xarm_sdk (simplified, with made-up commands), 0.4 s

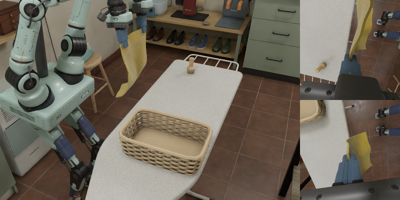R 334 28 1147, 15 -5 -99, -99 0 -15, 3. L 333 195 1147, 15 -18 -97, -99 1 -15, 3. Camera 900 -891 1632, -36 73 -58, 90 43 -2
right.set_servo_cartesian([334.0, 28.3, 1147.4, -171.6, -2.7, -90.3])
right.set_gripper_position(28)
left.set_servo_cartesian([333.4, 194.7, 1147.0, -171.2, -10.0, -91.8])
left.set_gripper_position(28)

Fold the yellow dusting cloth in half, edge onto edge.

right.set_servo_cartesian([326.8, 29.8, 1183.0, -175.8, -3.1, -90.1])
right.set_gripper_position(0)
left.set_servo_cartesian([326.8, 196.7, 1183.3, -175.8, -10.0, -90.5])
left.set_gripper_position(0)
